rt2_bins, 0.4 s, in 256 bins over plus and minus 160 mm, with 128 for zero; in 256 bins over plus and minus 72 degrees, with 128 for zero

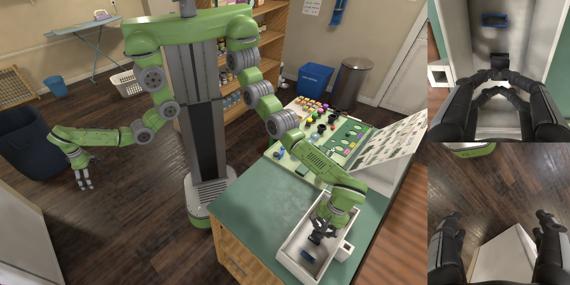R 189 -584 106, 0 0 -100, 100 -10 0, 126, tips 18 -74 147, 18 74 147, -18 74 147, -18 -74 147. L 671 325 71, -1 0 -100, -85 -52 0, 4, tips 18 11 146, 18 -8 146, -18 -4 146, -18 6 146. Base. Camera 919 -89 853, -72 11 -69, 22 97 -8

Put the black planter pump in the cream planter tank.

0 128 128 128 128 128 128 0 128 128 128 128 128 128 128 128 128 128 128 128 129 128 122 128 128 128 255 128 128 128 128 128 128 128 128 128 128 128 128 128 128 128
